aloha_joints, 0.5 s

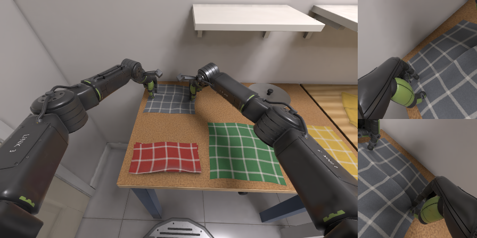R joints 73 7 -68 45 -129 56 -150, 697 -41 815, -1 8 -100, 98 18 0, 0, tips 15 33 124, 17 47 124, 7 45 63, -10 43 56, -22 42 51. L joints 81 18 -88 40 80 -46 16, 718 154 816, -3 -9 -100, -98 18 1, 19, tips 15 -25 124, 14 -74 126, 7 -44 74, -10 -40 66, -22 -39 59. Torso joints 341. Base. Head 2 48. Camera 102 3 1308, 67 2 -75, 3 -100 0
[1.406, 0.309, -1.527, 0.700, 1.399, -0.806, 0.275, 0.20, 0.015, -0.025, 0.124, 0.014, -0.074, 0.126, 0.007, -0.044, 0.074, -0.010, -0.040, 0.066, -0.022, -0.039, 0.059, 1.272, 0.128, -1.195, 0.790, -2.247, 0.972, -2.619, 0.00, 0.015, 0.033, 0.124, 0.017, 0.047, 0.124, 0.007, 0.045, 0.063, -0.010, 0.043, 0.056, -0.022, 0.042, 0.051, 0.341, 0.000, 0.000, 0.000, 0.034, 0.838]

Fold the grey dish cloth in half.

[1.403, 0.307, -1.529, 0.694, 1.401, -0.814, 0.273, 0.00, 0.017, -0.046, 0.119, 0.018, -0.049, 0.120, 0.007, -0.044, 0.068, -0.010, -0.040, 0.061, -0.021, -0.040, 0.056, 1.269, 0.131, -1.198, 0.794, -2.250, 0.972, -2.616, 0.00, 0.016, 0.043, 0.121, 0.018, 0.039, 0.120, 0.007, 0.044, 0.063, -0.010, 0.043, 0.056, -0.022, 0.042, 0.051, 0.341, 0.000, 0.000, 0.000, 0.033, 0.836]
